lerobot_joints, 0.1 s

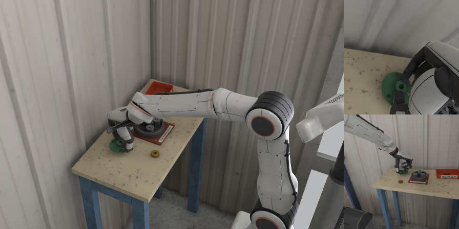R joints 6 6 110 -40 39 38, 645 -99 763, 0 0 -100, 84 -54 0, 10, tips 24 41 155, 25 84 156, 9 62 94, -14 58 84, -30 58 76. Torso joints 228. Camera 17 874 1880, 31 -70 -65, -91 -42 2
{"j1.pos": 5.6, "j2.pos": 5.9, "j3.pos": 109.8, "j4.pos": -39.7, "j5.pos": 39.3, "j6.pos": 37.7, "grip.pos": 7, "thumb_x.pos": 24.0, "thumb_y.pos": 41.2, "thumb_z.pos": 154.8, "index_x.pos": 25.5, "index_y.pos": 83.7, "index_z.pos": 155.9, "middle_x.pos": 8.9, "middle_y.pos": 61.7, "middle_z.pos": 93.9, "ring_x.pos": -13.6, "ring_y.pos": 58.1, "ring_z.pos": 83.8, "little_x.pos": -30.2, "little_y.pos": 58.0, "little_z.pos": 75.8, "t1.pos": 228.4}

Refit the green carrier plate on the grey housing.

{"j1.pos": 8.0, "j2.pos": 3.6, "j3.pos": 107.9, "j4.pos": -35.9, "j5.pos": 42.4, "j6.pos": 30.0, "grip.pos": 0, "thumb_x.pos": 25.9, "thumb_y.pos": 54.8, "thumb_z.pos": 149.7, "index_x.pos": 27.8, "index_y.pos": 71.7, "index_z.pos": 149.8, "middle_x.pos": 8.9, "middle_y.pos": 62.7, "middle_z.pos": 89.9, "ring_x.pos": -14.6, "ring_y.pos": 59.1, "ring_z.pos": 79.8, "little_x.pos": -30.2, "little_y.pos": 59.1, "little_z.pos": 72.8, "t1.pos": 228.6}
